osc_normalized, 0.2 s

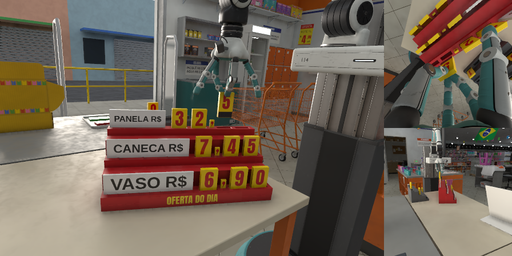R 481 -72 269, 0 -1 -100, -32 -95 1, 7, tips 0 -13 146, 96 -31 142, 6 9 146, -6 9 146, -89 -29 145. Base. Camera 924 474 338, -50 -82 -26, -86 51 6

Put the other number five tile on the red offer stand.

[0.004, 0.033, -0.071, 0.001, -0.001, -0.007, 0.84, 0.000, 0.000, 0.000, 0.000, 0.000, 0.000, 0.006, -0.007, -0.003, 0.000, 0.000, 0.000, 0.000, 0.000, 0.000, 0.000, 0.000, 0.000]
